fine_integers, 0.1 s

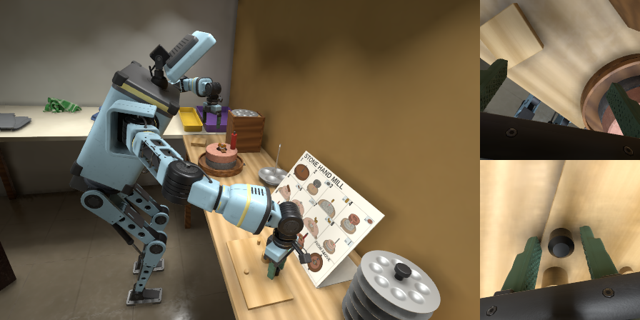R 514 -629 823, 0 0 -100, -79 -61 0, 44. L 380 311 965, 0 0 -100, 61 -80 0, 110. Base. Camera 230 -1137 1476, 21 87 -45, 98 -18 11
51391,-62887,82338,-28159,13904,17,4403,38005,31103,96543,29753,10039,49,11000,0,0,0

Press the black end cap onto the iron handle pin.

51390,-62887,82338,-28159,13904,17,403,37997,31104,96535,29753,10040,46,11000,2,4,3
